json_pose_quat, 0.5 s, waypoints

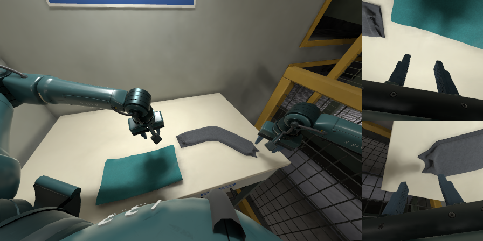R 496 -242 894, 26 -5 -97, 39 92 6, 56. L 402 227 931, 29 12 -95, -56 83 -6, 44. Base. Head 15 42. Camera 110 22 1310, 72 19 -67, 26 -97 0
{"right": {"position": [0.496, -0.242, 0.894], "rotation": [0.131, 0.203, 0.970, 0.003], "gripper": 0.056}, "left": {"position": [0.402, 0.227, 0.931], "rotation": [0.158, -0.293, 0.943, 0.016], "gripper": 0.044}, "base": [0.000, 0.000, 0.000], "head": [0.262, 0.733]}

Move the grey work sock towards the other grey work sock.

{"right": {"position": [0.506, -0.223, 0.838]}, "left": {"position": [0.403, 0.227, 0.931]}, "head": [0.259, 0.732]}
